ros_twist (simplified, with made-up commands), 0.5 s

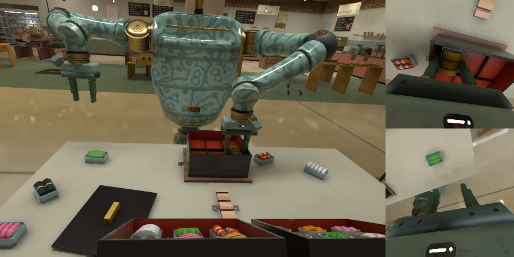R 290 -401 212, 1 0 -100, -13 -99 0, 52. L 422 128 89, 0 1 -100, -1 -100 -1, 48. Base. Camera 1019 -78 447, -90 8 -42, 6 100 7

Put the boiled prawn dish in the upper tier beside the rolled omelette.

right_twist: {linear: {x: 0.000, y: 0.000, z: 0.000}, angular: {x: 0.00, y: 0.00, z: 0.00}}
right_gripper: {position: 0.052}
left_twist: {linear: {x: 0.000, y: 0.000, z: 0.017}, angular: {x: 0.59, y: 0.00, z: 0.00}}
left_gripper: {position: 0.048}
cmd_vel: {linear: {x: 0.000, y: 0.000}, angular: {z: 0.000}}
